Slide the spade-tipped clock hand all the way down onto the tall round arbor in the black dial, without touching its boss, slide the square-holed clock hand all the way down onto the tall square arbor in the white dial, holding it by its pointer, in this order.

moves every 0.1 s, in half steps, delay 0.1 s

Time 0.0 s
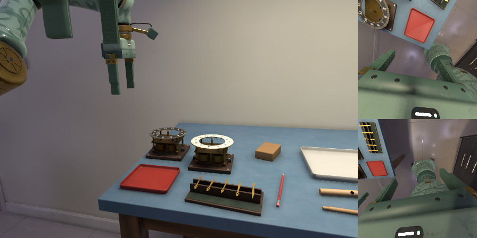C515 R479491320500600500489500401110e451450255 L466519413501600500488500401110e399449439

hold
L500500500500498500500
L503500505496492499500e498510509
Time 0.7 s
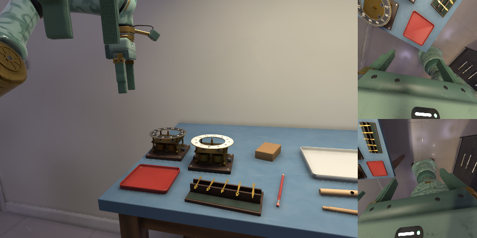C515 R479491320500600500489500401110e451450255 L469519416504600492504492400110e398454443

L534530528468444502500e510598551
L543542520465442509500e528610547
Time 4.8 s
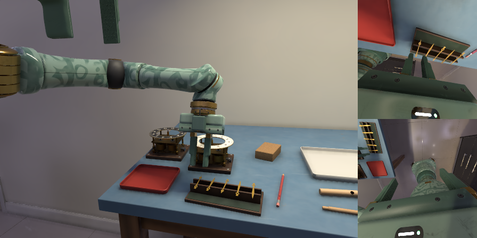C515 R479491320500600500489500401110e451450255 L514566393489594468595500468022e454508441

L500508500
hold
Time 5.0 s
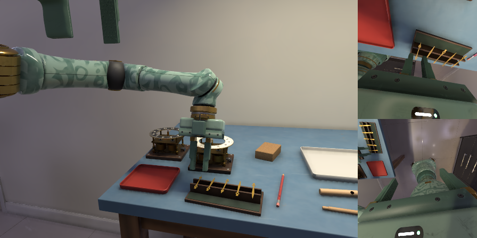C515 R479491320500600500488500401110e451450255 L514568393489594468595500468022e454509440

hold
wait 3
L497504496
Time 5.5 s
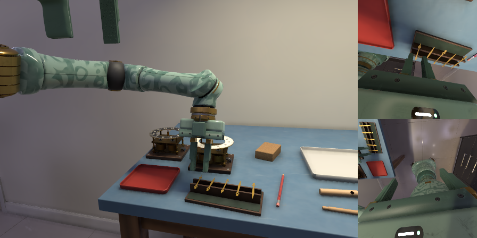C515 R479491320500600500488500401110e451450255 L514569393489594468595500468022e454509440

L496510493
L496518489
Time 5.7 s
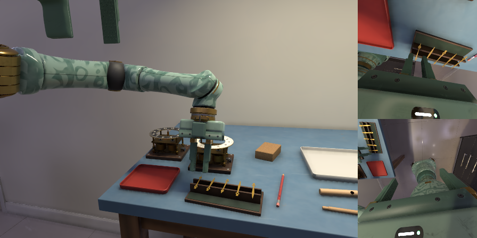C515 R479491320500600500488500401110e451450255 L514570392489594468595500468022e454510440

L496524489
L496524493
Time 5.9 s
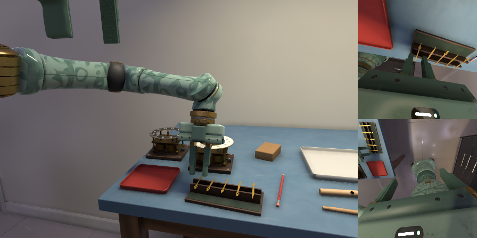C515 R479491320500600500488500401110e451450255 L513572391489594468595500468022e454511440

L497518496
L500512500
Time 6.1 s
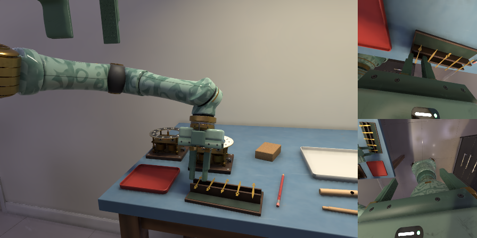C515 R479491320500600500489500401110e451450255 L513574390489594468595500468022e454512439

L500508500
hold
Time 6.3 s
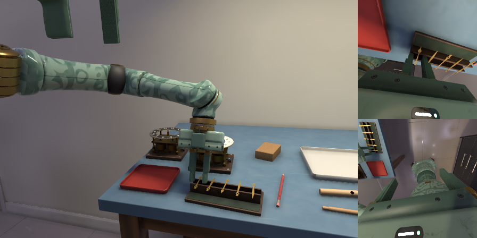C515 R479491320500600500489500401110e451450255 L513575390489594468595500468022e455512439

hold
L498498500500500500497
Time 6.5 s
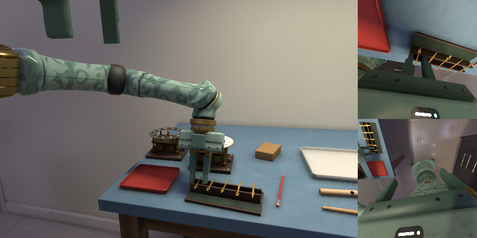C515 R479491320500600500489500401110e451450255 L513576390489594468595500468022e455512439

hold
L498498500500500500497
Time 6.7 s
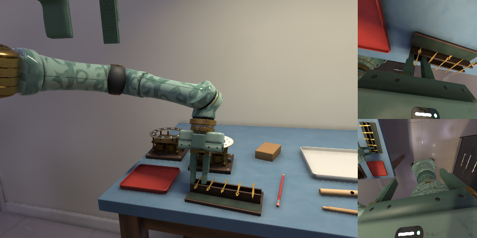C515 R479491320500600500489500401110e451450255 L513576390489594468595500468019e454512439

hold
L500500500500500500497
